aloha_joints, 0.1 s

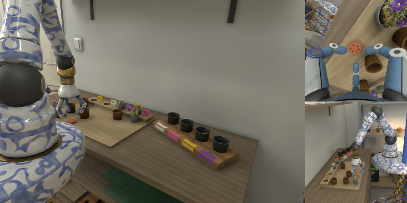R joints -50 31 -13 121 13 30 20, 362 245 50, 0 -1 -100, 99 15 0, 50, tips 0 -33 134, 28 16 133, -29 16 134. Torso joints 594. Base. Camera -167 -523 435, 81 49 -33, 53 -84 5
[-0.875, 0.539, -0.222, 2.108, 0.220, 0.520, 0.341, 0.35, 0.000, -0.033, 0.134, 0.028, 0.016, 0.133, -0.029, 0.016, 0.134, 0.594, 0.000, 0.000, 0.000]

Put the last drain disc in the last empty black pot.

[-0.871, 0.545, -0.218, 2.111, 0.224, 0.510, 0.337, 0.35, 0.000, -0.033, 0.134, 0.029, 0.016, 0.134, -0.029, 0.016, 0.134, 0.594, 0.000, 0.000, 0.000]
